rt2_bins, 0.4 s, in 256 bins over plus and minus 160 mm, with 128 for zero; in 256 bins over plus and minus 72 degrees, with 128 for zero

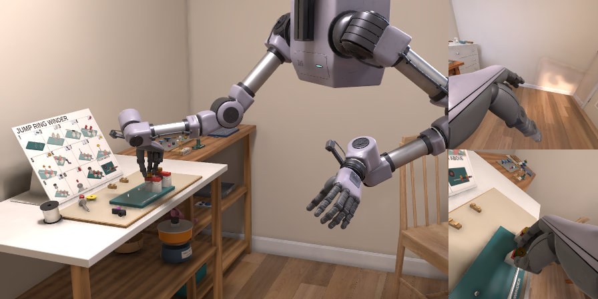R 518 -365 94, -1 0 -100, -70 -72 1, 19, tips 15 27 124, 22 61 125, 5 62 126, -12 43 56, -28 41 51. L 243 363 164, 72 -6 -69, -24 -95 -17, 96, tips 15 12 123, 26 -105 124, 5 -106 125, -16 -106 122, -40 -102 103. Base. Camera 823 1462 619, -30 -92 -24, -95 31 -2

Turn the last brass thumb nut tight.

0 129 129 130 128 128 195 181 128 123 128 129 134 128 128 133 128 128 127 129 128 128 128 128 128 128 128 128 128 0 128 128 128 128 128 128 128 128 128 128 128 128 128 128 128 128 128 128
